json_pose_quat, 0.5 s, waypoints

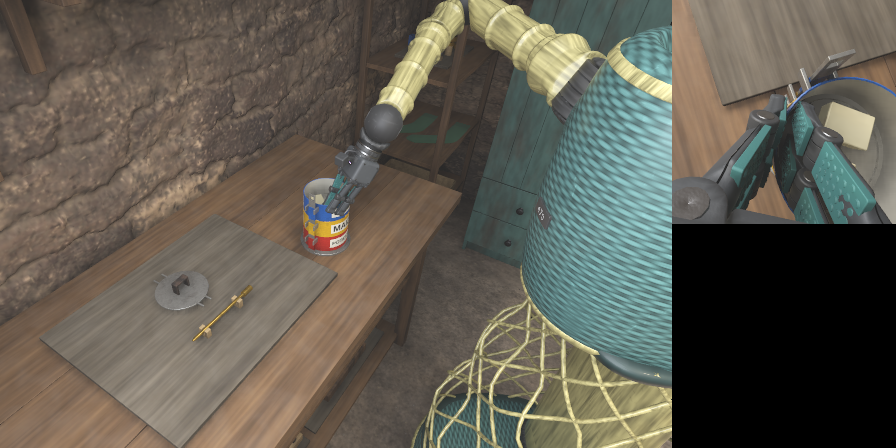R 566 -257 155, 43 23 -88, 45 -89 -1, 9. Base. Camera 534 633 824, 2 -77 -63, -100 -6 4
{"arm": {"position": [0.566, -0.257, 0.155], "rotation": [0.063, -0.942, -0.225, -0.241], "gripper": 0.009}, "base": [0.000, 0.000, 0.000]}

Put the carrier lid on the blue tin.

{"arm": {"position": [0.565, -0.257, 0.154], "gripper": 0.024}}
